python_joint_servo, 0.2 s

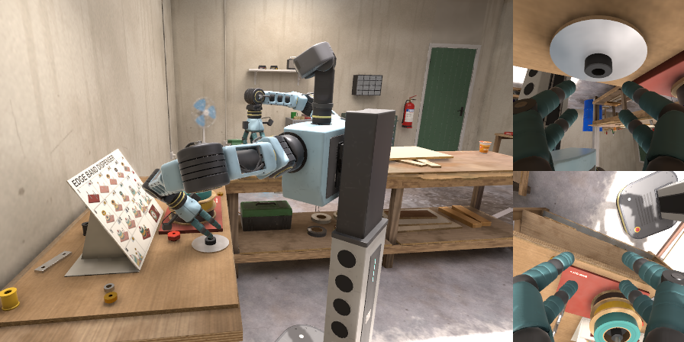R joints 118 36 -94 108 -64 95 94, 401 -94 1071, 0 0 -100, -93 37 0, 50, tips 19 -33 131, 19 33 131, -19 32 131, -19 -33 131. L joints 52 102 -72 122 -50 74 -13, 276 293 896, -24 -63 -74, 93 -36 0, 49, tips 18 33 131, 19 -32 131, -19 -33 131, -19 32 131. Torso joints 655. Base. Camera -389 917 1322, 59 -77 -26, -79 -61 2
right.servo_j([2.067, 0.627, -1.648, 1.880, -1.124, 1.654, 1.634])
right.gripper.move(0.050)
right.move_thumb(0.019, -0.033, 0.131)
right.move_index(0.019, 0.033, 0.131)
right.move_middle(-0.019, 0.032, 0.131)
right.move_ring(-0.019, -0.033, 0.131)
left.servo_j([0.904, 1.775, -1.256, 2.123, -0.874, 1.298, -0.235])
left.gripper.move(0.049)
left.move_thumb(0.018, 0.033, 0.131)
left.move_index(0.019, -0.032, 0.131)
left.move_middle(-0.019, -0.033, 0.131)
left.move_ring(-0.019, 0.032, 0.131)
torso.move(0.655)
base.move(0.000, 0.000, 0.000)

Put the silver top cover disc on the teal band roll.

right.servo_j([2.067, 0.627, -1.648, 1.879, -1.124, 1.654, 1.634])
right.move_middle(-0.019, 0.033, 0.131)
right.move_ring(-0.019, -0.032, 0.131)
left.servo_j([0.886, 1.761, -1.273, 2.141, -0.896, 1.254, -0.227])
